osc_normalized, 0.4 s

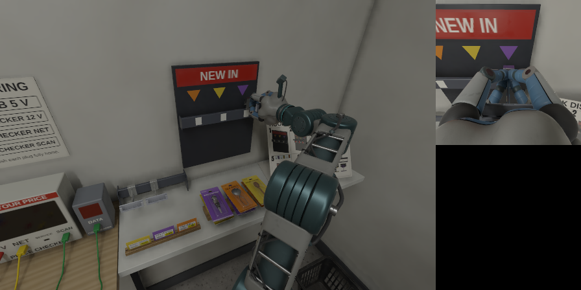R 738 31 390, 91 41 -7, 25 -67 -70, 0, tips 0 -8 158, 9 0 157, 0 10 157, -10 0 157. Base. Camera 30 164 608, 87 1 -50, 1 -100 0

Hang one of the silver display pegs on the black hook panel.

[0.083, 0.040, -0.154, -0.014, 0.020, 0.013, 1.00, 0.000, -0.009, 0.006, 0.018, 0.000, 0.015, 0.000, 0.016, 0.012, -0.018, 0.000, 0.016, 0.000, 0.000, 0.000]
